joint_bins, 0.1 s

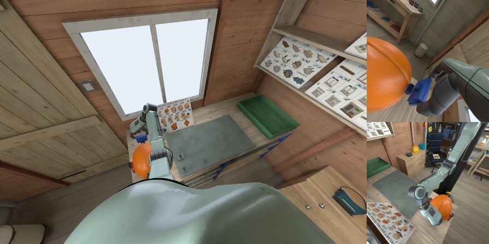R joints 19 35 65 38 -97 -90, 679 -70 243, 6 -1 -100, 25 97 1, 50, tips 19 9 149, 19 104 150, 8 54 76, -14 52 68. Torso joints 834. Base. Head -36 52. Camera 91 -44 1027, 50 -36 -78, -59 -81 0

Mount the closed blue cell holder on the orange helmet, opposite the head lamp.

128 126 131 128 129 128 78 128 128 128 128 129 129 128 128 128 128 128 128 128 128 128 128 128 128
